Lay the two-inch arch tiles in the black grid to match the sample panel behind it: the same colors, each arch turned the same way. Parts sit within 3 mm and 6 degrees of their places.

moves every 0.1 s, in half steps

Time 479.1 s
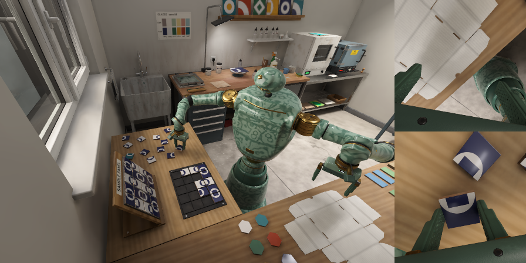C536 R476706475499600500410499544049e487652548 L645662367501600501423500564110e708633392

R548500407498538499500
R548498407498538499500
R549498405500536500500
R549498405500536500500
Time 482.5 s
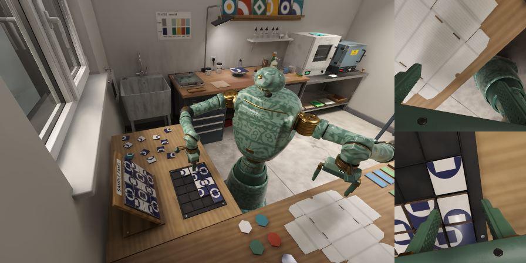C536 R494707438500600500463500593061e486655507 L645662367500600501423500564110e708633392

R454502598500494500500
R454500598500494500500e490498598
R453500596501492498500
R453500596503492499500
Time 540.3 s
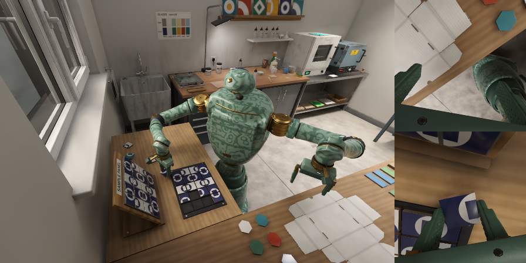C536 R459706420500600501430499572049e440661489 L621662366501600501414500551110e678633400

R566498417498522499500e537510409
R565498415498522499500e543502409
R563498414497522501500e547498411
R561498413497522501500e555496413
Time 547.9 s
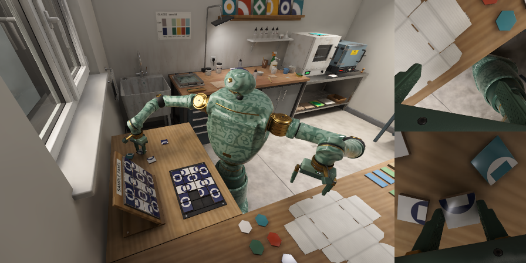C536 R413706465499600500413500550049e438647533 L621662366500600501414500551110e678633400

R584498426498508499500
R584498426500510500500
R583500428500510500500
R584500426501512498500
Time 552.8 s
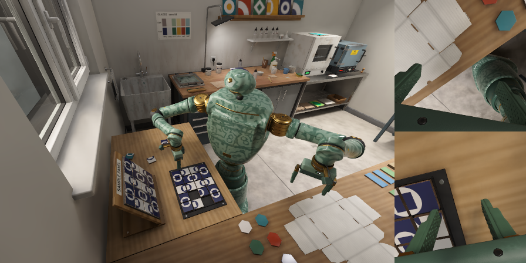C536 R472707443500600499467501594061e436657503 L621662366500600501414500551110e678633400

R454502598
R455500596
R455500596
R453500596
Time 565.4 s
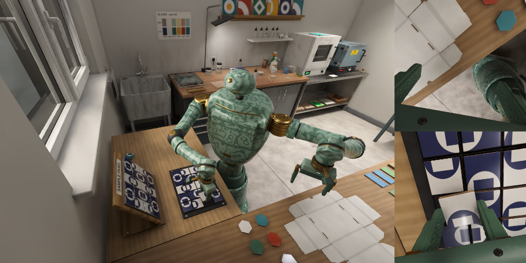C536 R515707384499600500461500592049e473658444 L621662366500600501414500551110e678633400

R528510476498522499500
hold
hold
hold
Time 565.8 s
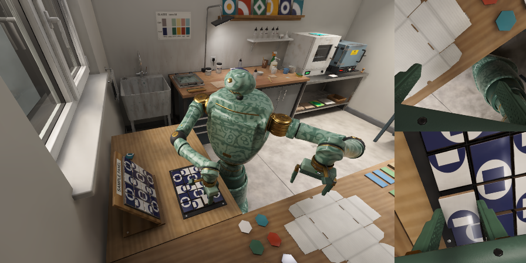C536 R517708382500600499467501594049e477659442 L621662366500600501414500551110e678633400

hold
hold
R500510500
R500518500
R500516500
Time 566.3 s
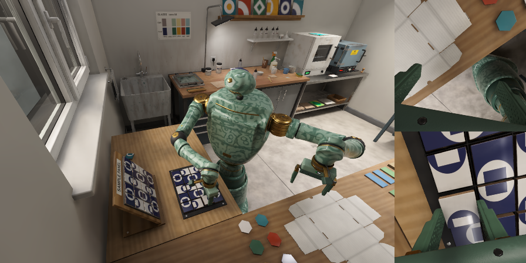C536 R517711382500600499466500594049e478660442 L621662366500600501414500551110e678633400

R500510500500500500512
hold
R501500503
hold
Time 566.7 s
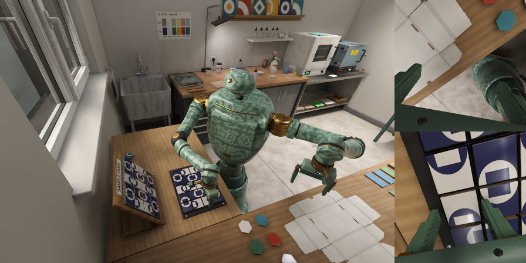C536 R517712382500600500466500594061e478661442 L621662366500600501414500551110e678633400

R501496503
R499476508
R500452513500500500540
R501426520500500500540
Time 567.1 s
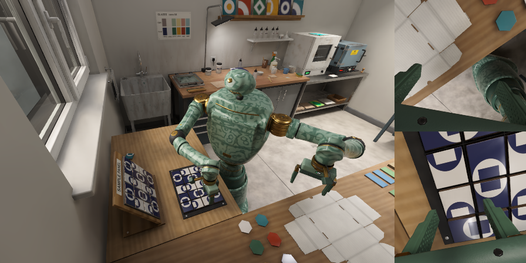C536 R517705384500600499466500594082e476657442 L621662366500600501414500551110e678633400

R501410526500500500540
R503402529500500500513e477436500
R502408524
R502442513
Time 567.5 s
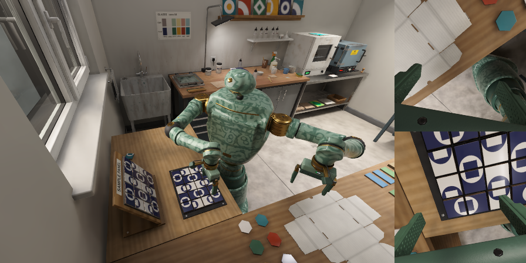C536 R518685389500600498466501594110e471644442 L621662366500600501414500551110e678633400

hold
R499498502
hold
hold
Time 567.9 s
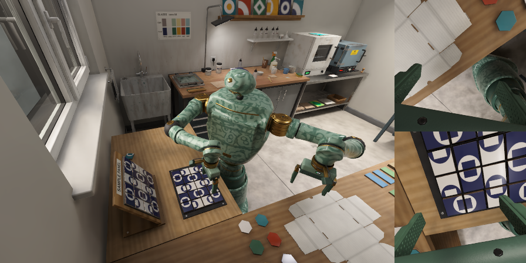C536 R518685389500600499466501594110e470642442 L621662366500600501414500551110e678633400

hold
hold
hold
hold
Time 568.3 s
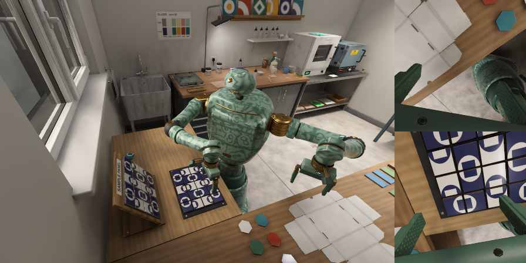C536 R518685389500600499466501594110e470642442 L621662366500600501414500551110e678633400

hold
hold
hold
hold
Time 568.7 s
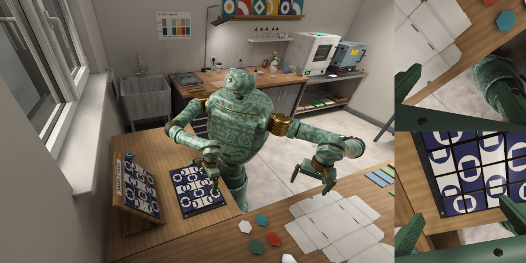C536 R518685389500600499466501594110e470642442 L621662366500600501414500551110e678633400

done
